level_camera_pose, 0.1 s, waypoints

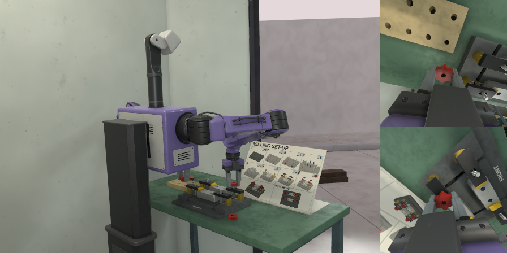R 187 510 1658, 0 100 0, -97 0 -23, 38. L -56 525 1839, -1 100 0, 74 1 -67, 38. Base. Camera 613, -1 13 99, 100 4 0
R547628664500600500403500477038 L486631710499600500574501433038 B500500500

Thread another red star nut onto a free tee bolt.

R547628664500600500403500478000 L495627706500600500589500455028
